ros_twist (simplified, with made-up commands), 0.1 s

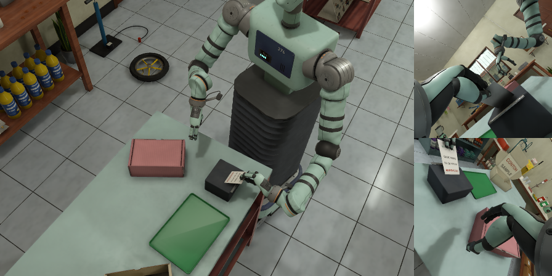R 430 -57 943, -6 -4 -100, 86 50 -7, 60, tips 13 3 104, 18 76 105, 4 75 105. L 440 217 929, 22 -81 -55, -15 53 -84, 0, tips 13 -35 103, 19 -43 105, 4 -43 105. Base. Camera 1059 655 2180, -41 -43 -80, -73 68 2

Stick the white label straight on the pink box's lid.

right_twist: {linear: {x: 0.000, y: 0.000, z: 0.000}, angular: {x: 0.00, y: 0.00, z: 0.00}}
right_gripper: {position: 0.060}
right_thumb: {thumb_x: 0.000, thumb_y: 0.000, thumb_z: 0.000}
right_index: {index_x: 0.000, index_y: 0.000, index_z: 0.000}
right_middle: {middle_x: 0.000, middle_y: 0.000, middle_z: 0.000}
left_twist: {linear: {x: 0.001, y: 0.002, z: 0.152}, angular: {x: 0.00, y: 0.00, z: 0.00}}
left_gripper: {position: 0.000}
left_thumb: {thumb_x: 0.000, thumb_y: 0.000, thumb_z: 0.000}
left_index: {index_x: 0.000, index_y: 0.000, index_z: 0.000}
left_middle: {middle_x: 0.000, middle_y: 0.000, middle_z: 0.000}
cmd_vel: {linear: {x: 0.000, y: 0.000}, angular: {z: 0.00}}
